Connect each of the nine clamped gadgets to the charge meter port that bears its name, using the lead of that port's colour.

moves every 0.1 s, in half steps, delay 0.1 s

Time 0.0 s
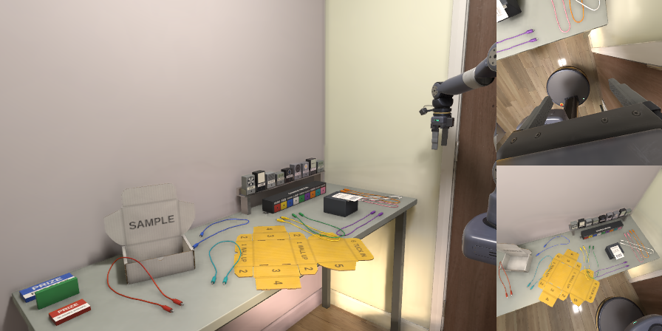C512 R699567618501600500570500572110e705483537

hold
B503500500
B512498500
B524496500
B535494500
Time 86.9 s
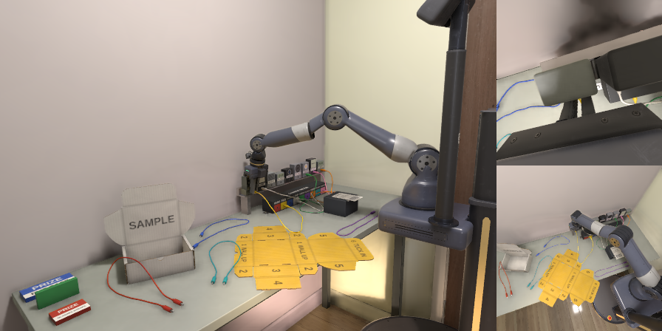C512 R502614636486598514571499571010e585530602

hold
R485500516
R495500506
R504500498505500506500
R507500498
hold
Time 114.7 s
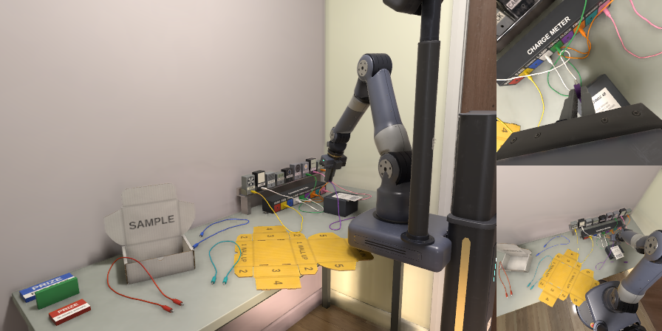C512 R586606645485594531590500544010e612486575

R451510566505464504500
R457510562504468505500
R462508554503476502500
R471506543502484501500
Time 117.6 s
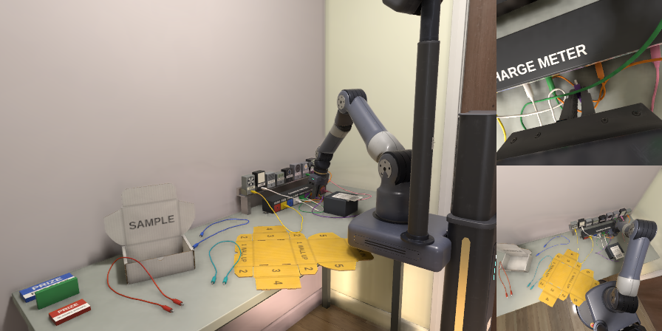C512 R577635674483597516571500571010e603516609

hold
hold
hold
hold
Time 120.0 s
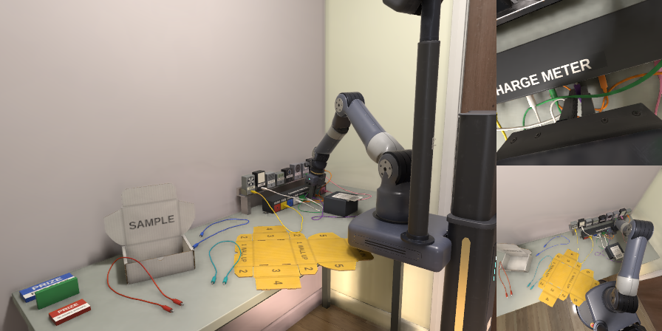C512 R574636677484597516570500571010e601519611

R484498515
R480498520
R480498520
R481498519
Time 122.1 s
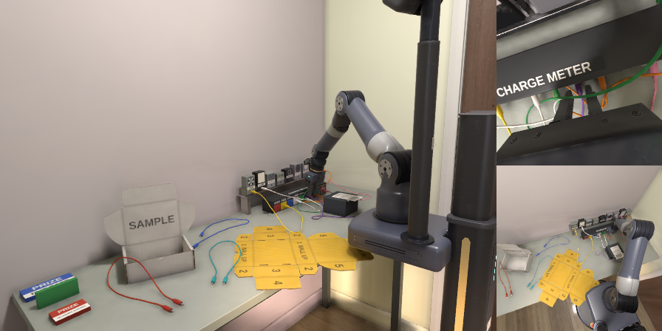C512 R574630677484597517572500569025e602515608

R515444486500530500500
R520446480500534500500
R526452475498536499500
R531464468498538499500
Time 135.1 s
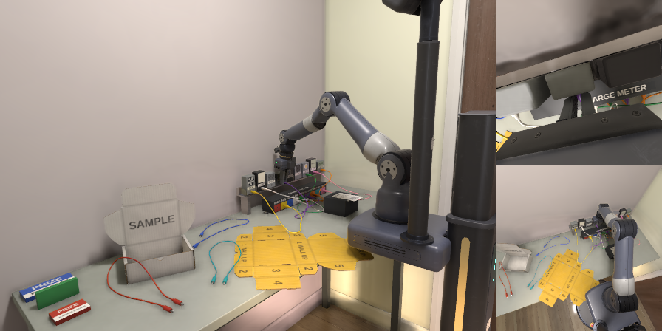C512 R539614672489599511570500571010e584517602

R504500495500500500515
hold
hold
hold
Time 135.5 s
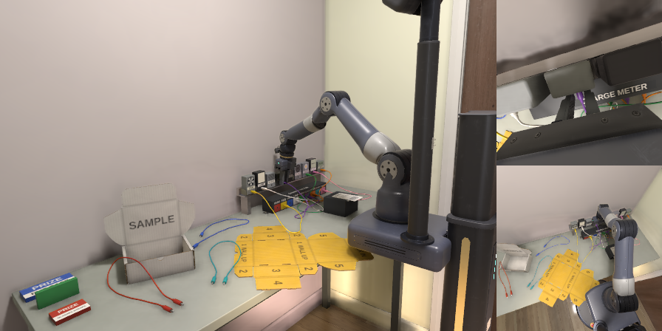C512 R539615671489599511571500571024e584516601

hold
hold
R505488494
R509472484
R507462463500494500500
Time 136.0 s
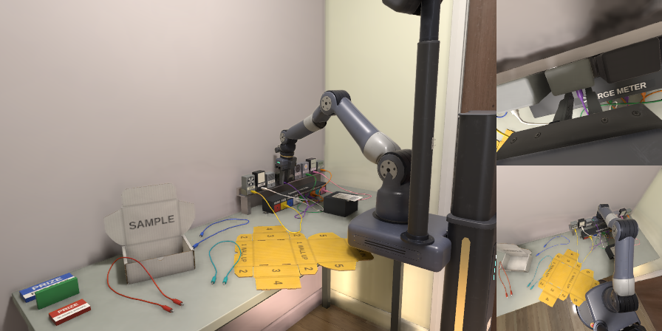C512 R540613671489599511570500571025e585516601

R497464436500486500500
R482474413500478500500
R472486400500474500500
R465496395500470500500
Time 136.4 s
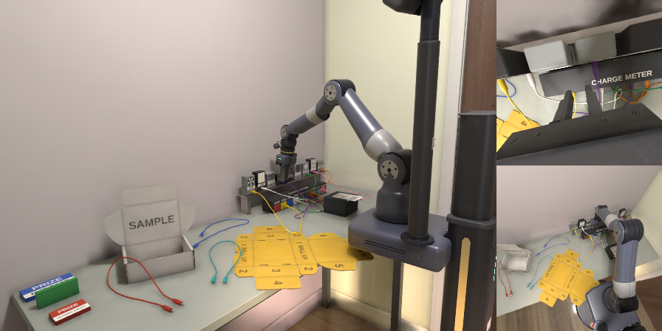C512 R537607656488599510561500579025e586506592

R465498395499468502500
R464498394499468502500
R464498394500466500500
R463498396500464500500
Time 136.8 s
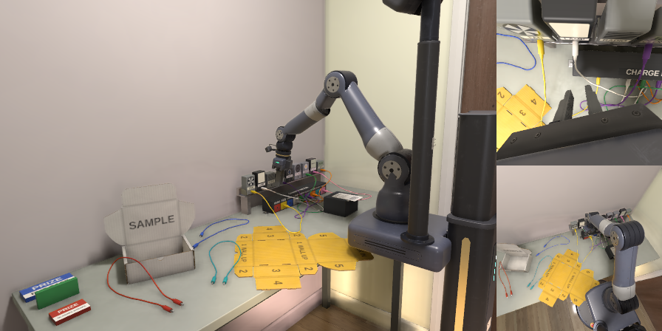C512 R529606633485599507541500591025e585498581

R464498394499462502500
R464498397499464502500
R464498397499464502500
R466500398499462502500
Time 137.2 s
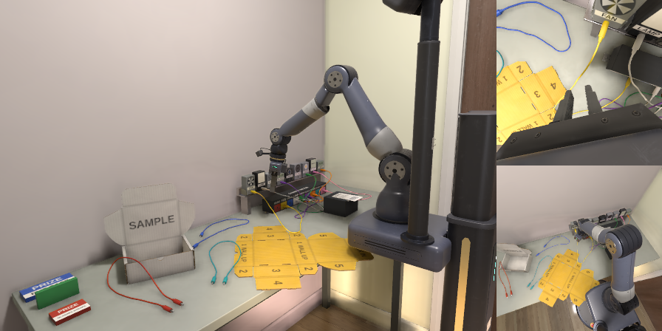C512 R521606611484599503514500599025e582494571

R466500398499462502500
R466498401499462502500
R468498402499462502500
R467498404499462502500
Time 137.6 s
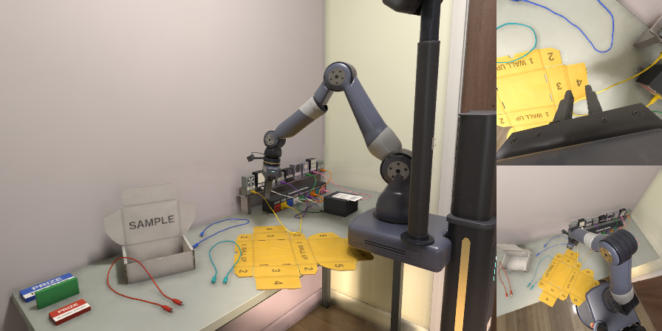C512 R513606589483599498485500599025e580492562

R468498402499462502500
R468498402499462502500
R468500402499462502500
R468500405499462502500
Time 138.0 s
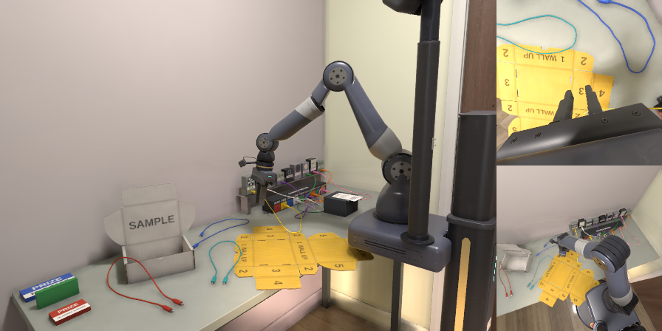C512 R504606565484598492455500589025e575493552

R469498403499462502500
R467498399499462502500
R466498398499464502500
R467498399500464500500
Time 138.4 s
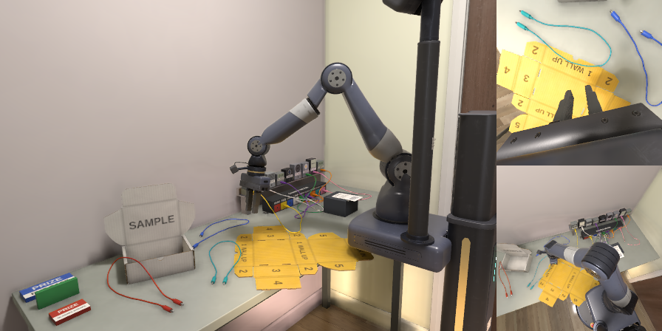C512 R497606543486598488431500573025e570495543

R467498399499462502500
R467498396497462500500
R466498398497464500500
R466500398499466502500
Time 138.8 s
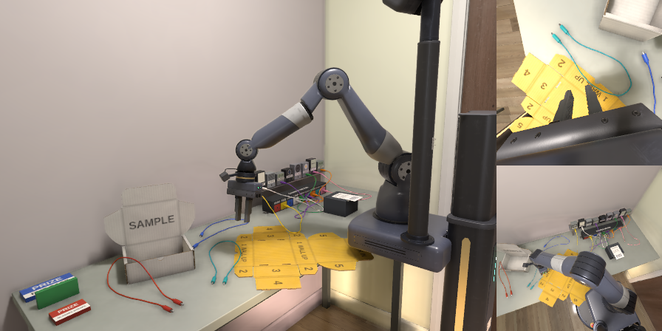C512 R490606523490598484416500554025e565498536

R466504398499466502500
R468518402499468502500
R470538409497470500500
R477554423497472500500
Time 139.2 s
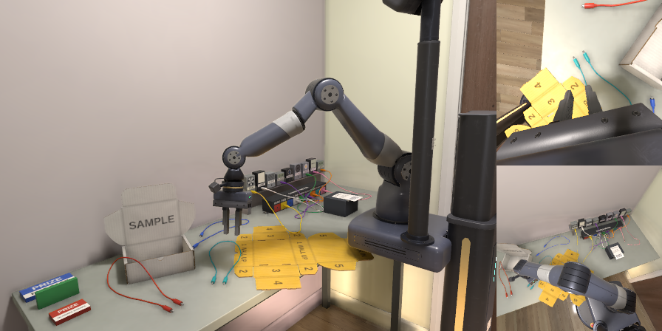C512 R481611499495598481404500528025e556509524

R485566447499476502500
R492564467499482502500
R496550482500490500500
R497530490500496500500
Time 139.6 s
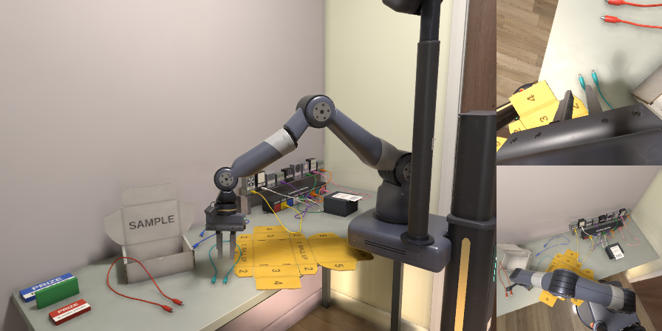C512 R478624490498598481401500515025e549520519

R501512496499498502500
hold
hold
hold
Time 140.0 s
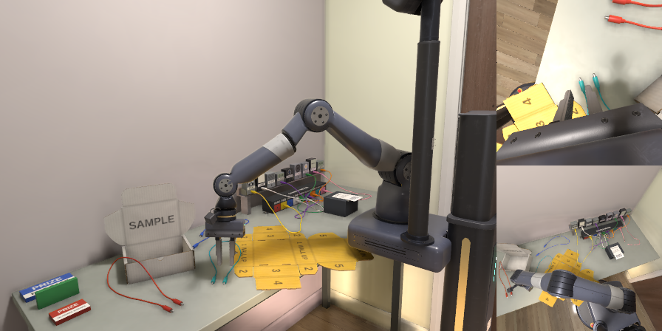C512 R478626490497598480401500514025e548521518

hold
hold
R502496504
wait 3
R497514500
R496530499500498500500
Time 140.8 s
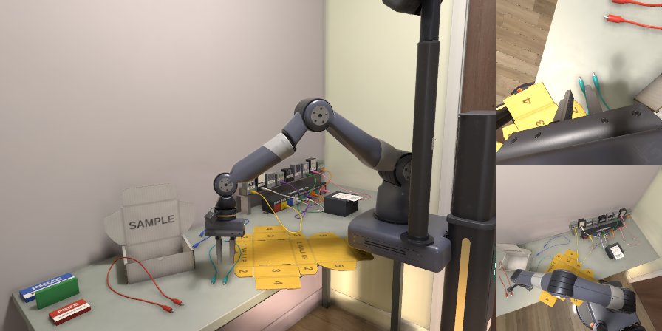C512 R478626490497598480401500514025e549521519

R496544499
R497546500500496500500
R499540502
R500528500
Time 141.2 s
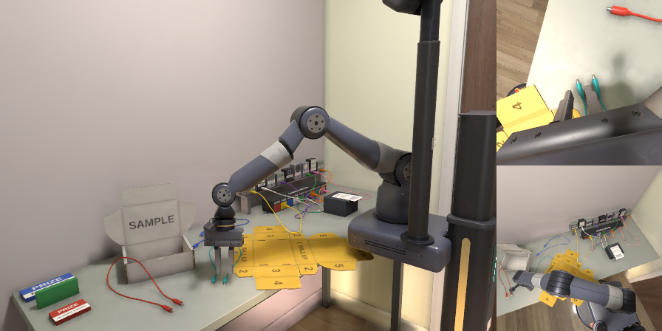C512 R477635490498598480401500511025e544528518

R502522501
R502516501
R502508501
R503504500500500500475
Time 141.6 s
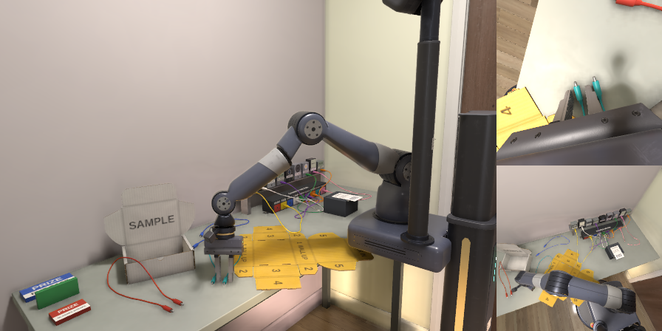C512 R477640490498598480401500511025e544530518

hold
R503504500500500500500
hold
hold
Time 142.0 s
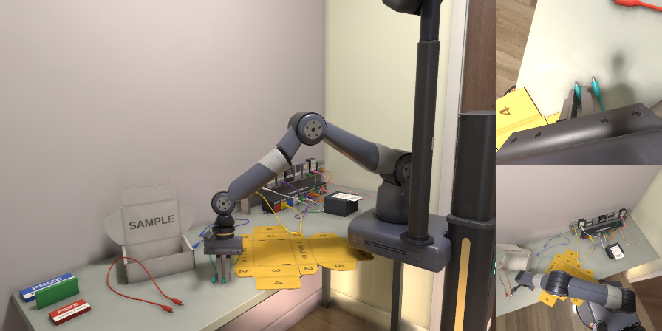C512 R477640490498598480401500512010e543530518

hold
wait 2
R506482502
R511460508500502500500
R523442529500508500500
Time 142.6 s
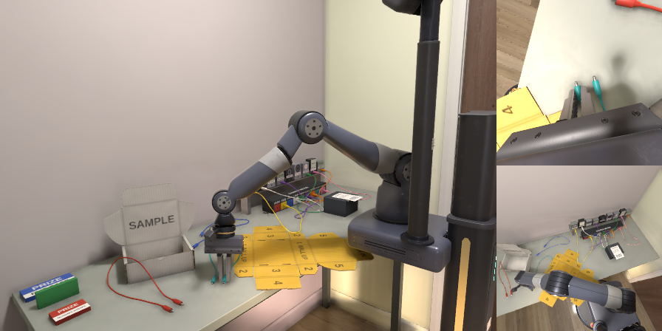C512 R478636490498598480401500512010e545527518

R538440553500514500500
R551444570500518500500
R558452577500522500500
R560456581500524500500
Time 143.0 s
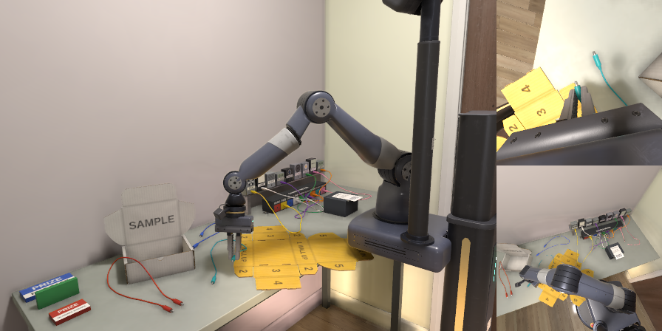C512 R486625502495598480403500523010e551515524

R560458581500524500500
R561458582500524497500
R561458582500524497500
R561458582500526500500
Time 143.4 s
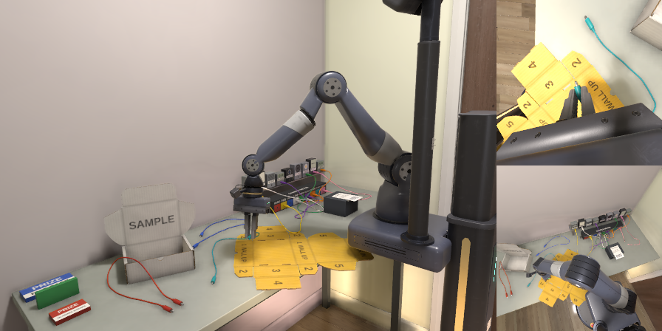C512 R499616520492598481408500540010e563501533

R560460581500526500500
R560462581501526498500
R560464584501528498500
R560470587500530500500
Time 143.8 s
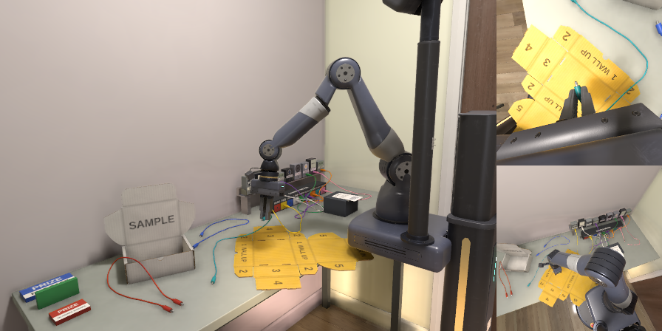C512 R512608537488598483418500558010e576491541

R561478589500530500500
R561486592500530500500
R560490591500530500500
R558496593501530498500
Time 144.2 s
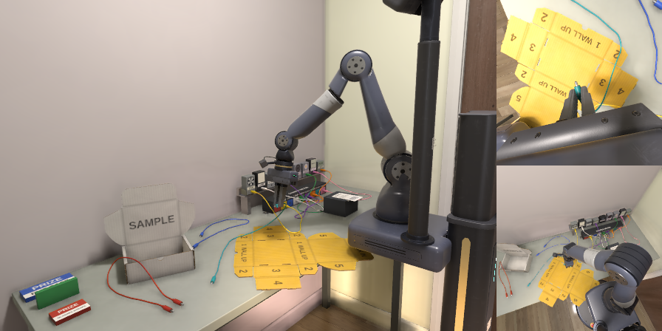C512 R525604557484598485434500575010e588485548

R558498593503530500500
R560500594502530501500
R560500594500530500500
R559500595501532498500
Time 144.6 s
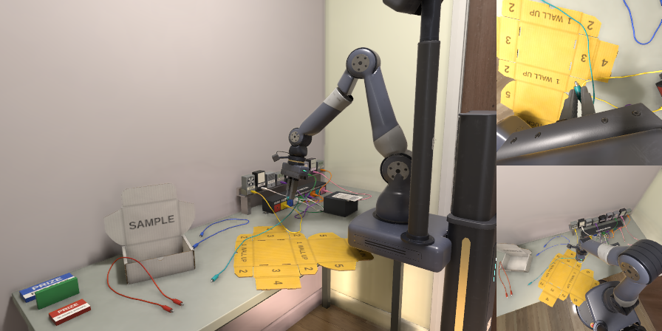C512 R537603577481598489452500588010e596483553

R558500593501532498500
R558500593500530500500
R559500595500530500500
R559500595503532500500
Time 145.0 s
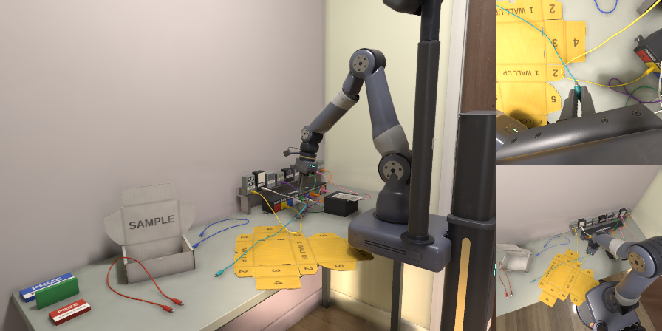C512 R550603597479597494474501597010e601483559

R559500595503532500500
R557498594500530500500
R559500595500530500500
R560500594501530498500
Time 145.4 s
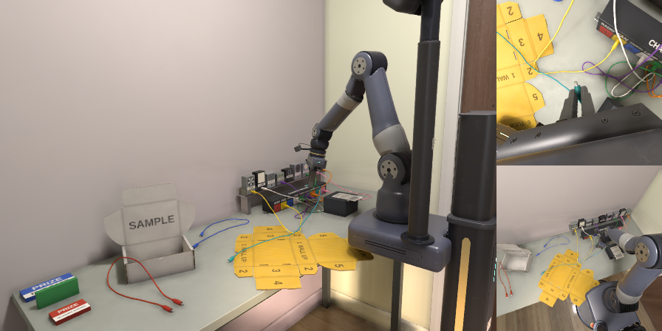C512 R563603617477597499497501600010e605484567

R560500594501530498500
R558502593502530501500
R557504591502530501500
R557508594501530498500
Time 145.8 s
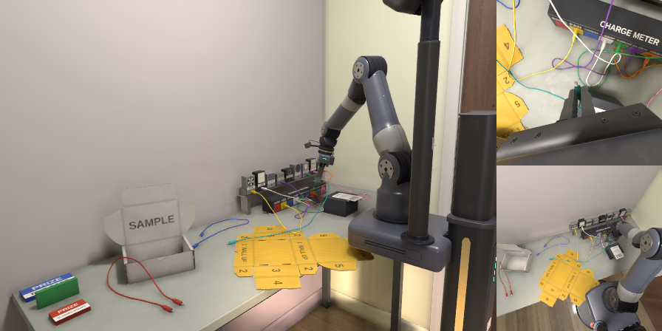C512 R577604640478597505523500597010e610488579

R557512594501528498500
R556518593502526501500
R554520592502526501500
R553524594501528498500
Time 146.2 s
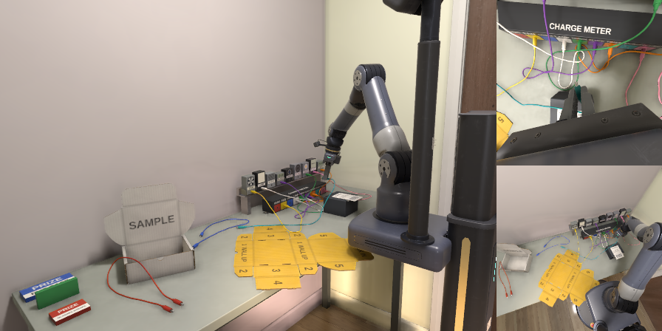C512 R588607658479597509540501592010e613493588

R552530591501526498500
R547542584502524501500
R540558577502524501500
R523578554503524500500
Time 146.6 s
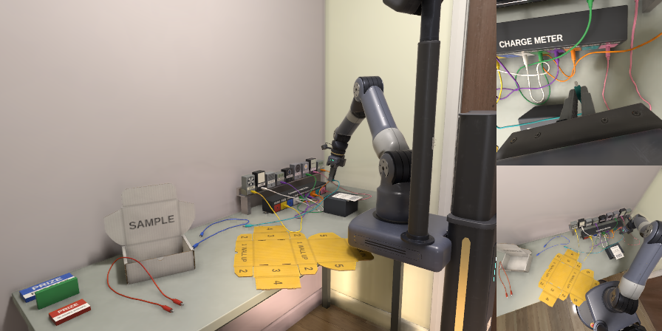C512 R600617679481597513559501581010e617508605

R504590532503522500500
R478574533500518500500
R460550540500514500500
R461528536503508500500
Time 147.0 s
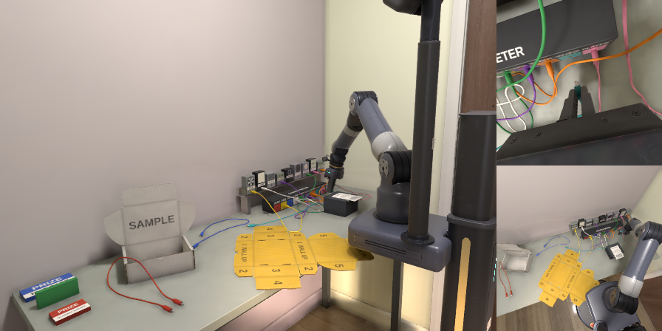C512 R597633688483597516570500572010e614521615

R471516526
R485504514500500500500
hold
hold
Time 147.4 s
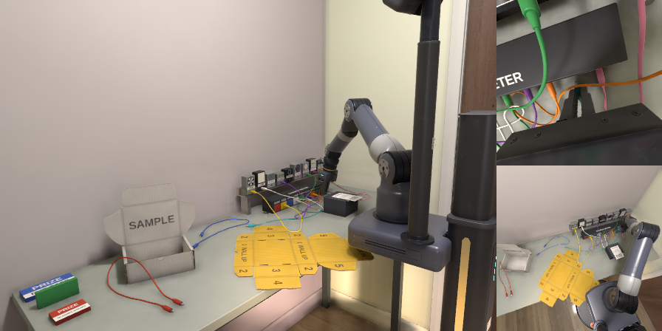C512 R593635692484597516570500571010e612525617

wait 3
R500498497
hold
R500500497
hold
hold
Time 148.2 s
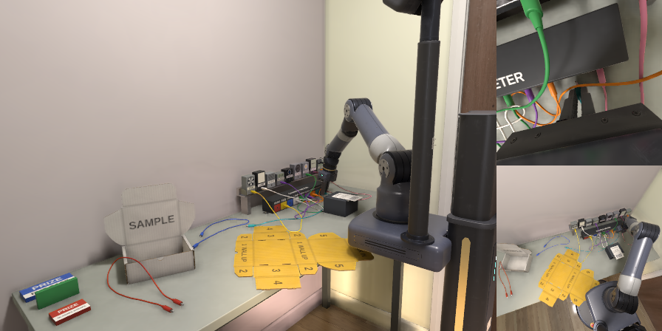C512 R592636692484597516570500571010e612525617

R496496502
R492496507
R491498508
R491498508
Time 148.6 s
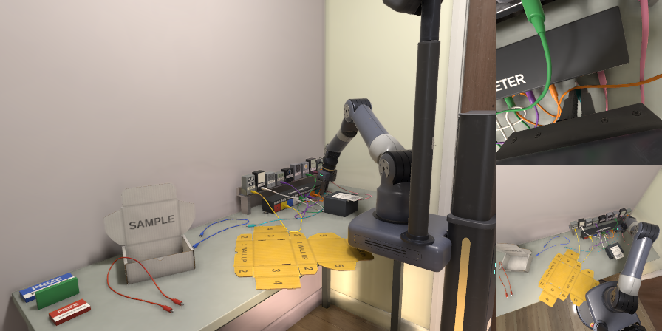C512 R591635692484597516570500571010e611525617

R492498507
R491498508
R487498511
R484498515
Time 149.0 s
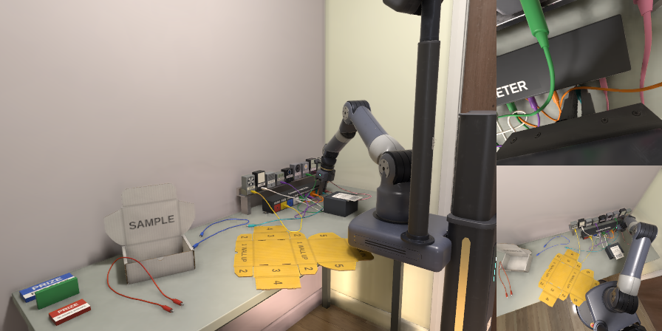C512 R590636694484598515570500571010e610528618

R481496519503500502500
R477496521
hold
hold
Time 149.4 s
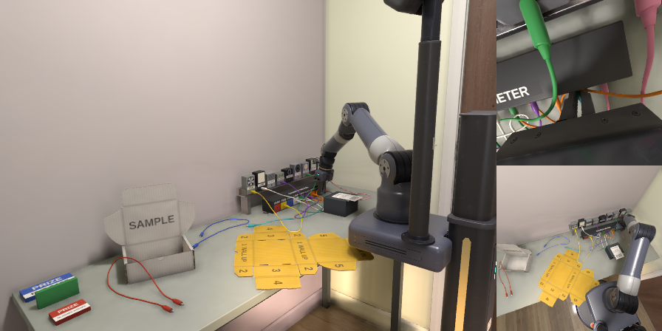C512 R589636695485598514571501571010e609529619

R484498515
R485498514
R494498505
R504498495
R505498494
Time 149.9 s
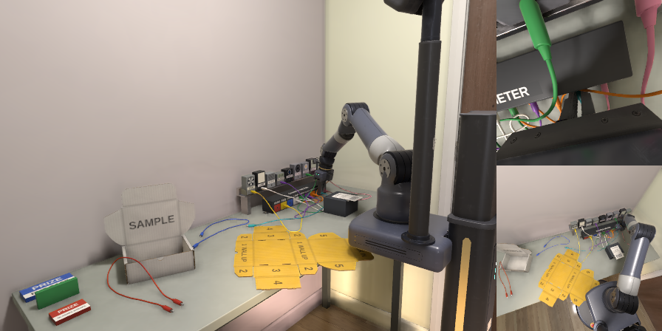C512 R589636695485598515571500571010e610528618

hold
hold
R502498494500500500515
hold
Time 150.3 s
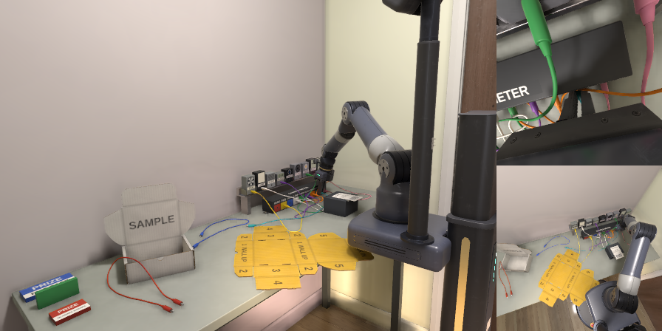C512 R589636695484597517571500571013e610527618

hold
hold
R501496498
R504476495
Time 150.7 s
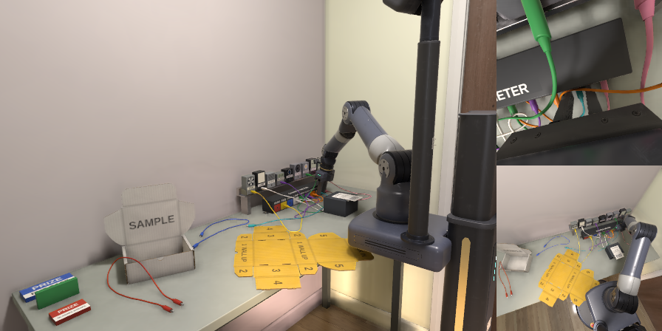C512 R589636694484597517571500571025e610527618

R507452490500498500500
R504430481500492500500
R495418466500488500500
R472428447500484500500
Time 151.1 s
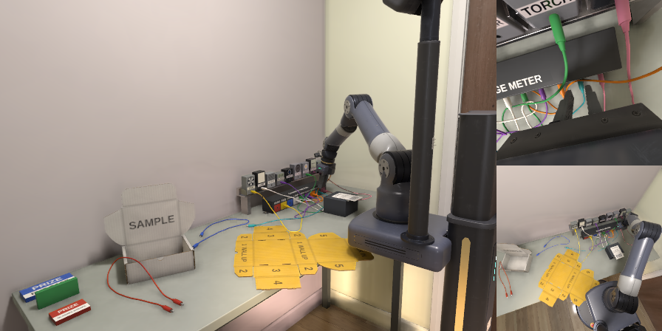C512 R590624692483597516568500573025e611521614

R448446429498480499500
R431472422498478499500
R425490423498478499500
R424498422500478500500
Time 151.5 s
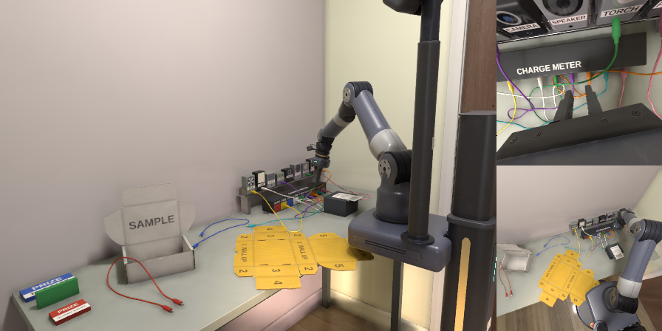C512 R576615675482597513555499584025e605507602

R422498420500478500500
R422498420498476499500
R424498422498474499500
R424500422499474502500
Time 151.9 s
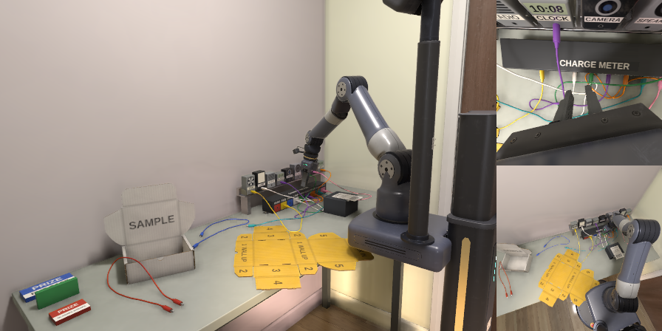C512 R559615658481598509539499592025e597502594

R424498422499476502500
R424498422498476499500
R424498422498476499500
R424500422500474500500
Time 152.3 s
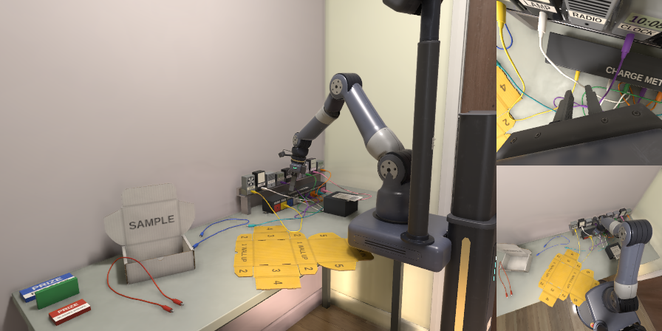C512 R541615641480598505521500598025e589500587

R426500421500474500500
R425498420500476500500
R424498422500476500500
R425498423499476502500
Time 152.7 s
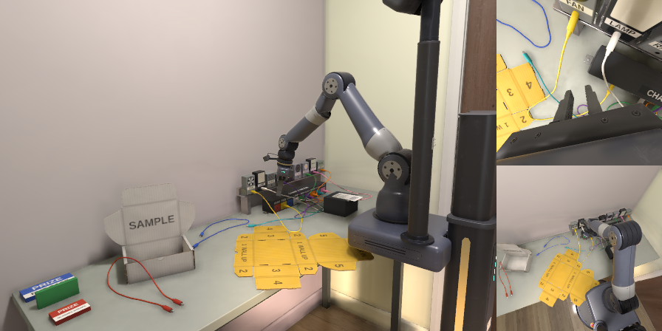C512 R527615626480598502505499600025e583500581

R425500423497478500500
R425500423498480499500
R427500424500480500500
R434504431500484500500
